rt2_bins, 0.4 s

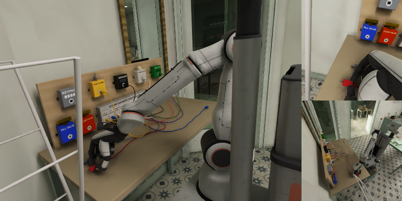R 460 274 13, 6 42 -91, 99 -14 0, 1, tips 25 50 154, 26 83 156, 9 62 90, -14 59 81, -31 59 73. Base. Camera -176 591 485, 65 -70 -30, -75 -65 -10

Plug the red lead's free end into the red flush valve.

0 158 108 161 128 123 83 255 128 130 128 128 126 128 128 129 127 128 129 127 128 128 128 128 128 128
